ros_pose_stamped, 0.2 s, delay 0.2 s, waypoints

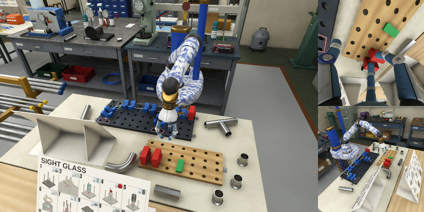R 645 82 137, 23 -1 -97, 97 0 23, 67, tips 0 -82 147, 18 10 147, -18 10 147. Base. Camera 1297 224 818, -77 -21 -60, -25 97 -1
pose: {position: {x: 0.6447, y: 0.0825, z: 0.1371}, orientation: {x: 0.702, y: 0.703, z: 0.080, w: 0.084}}
gripper: {position: 0.0669}
thumb: {thumb_x: 0.0000, thumb_y: -0.0824, thumb_z: 0.1465}
index: {index_x: 0.0185, index_y: 0.0104, index_z: 0.1467}
middle: {middle_x: -0.0180, middle_y: 0.0103, middle_z: 0.1468}
base: {forward: 0.0000, left: 0.0000, turn_left: 0.000}

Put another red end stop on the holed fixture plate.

pose: {position: {x: 0.6916, y: 0.0688, z: 0.1376}, orientation: {x: 0.697, y: 0.708, z: 0.084, w: 0.075}}
gripper: {position: 0.0675}
thumb: {thumb_x: 0.0000, thumb_y: -0.0827, thumb_z: 0.1463}
index: {index_x: 0.0180, index_y: 0.0105, index_z: 0.1469}
middle: {middle_x: -0.0181, middle_y: 0.0103, middle_z: 0.1468}
base: {forward: 0.0000, left: -0.0001, turn_left: 0.000}
